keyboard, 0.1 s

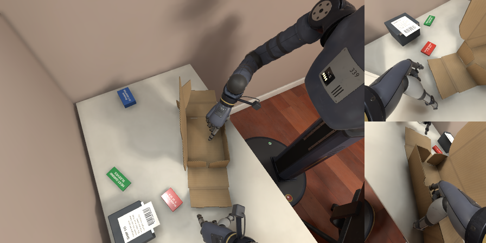R 153 759 422, 5 100 7, -65 9 -76, 68, tips 16 -8 123, 15 106 124, 6 44 74, -10 40 66, -21 39 60. L 108 719 74, 26 82 50, 95 -31 2, 72, tips 15 12 123, 15 -106 124, 6 -43 74, -10 -40 66, -21 -39 60. Base. Camera 776, 0 85 52, 100 0 0

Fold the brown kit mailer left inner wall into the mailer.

R> x15 L> a2 f5 i2 e1 j1 x1
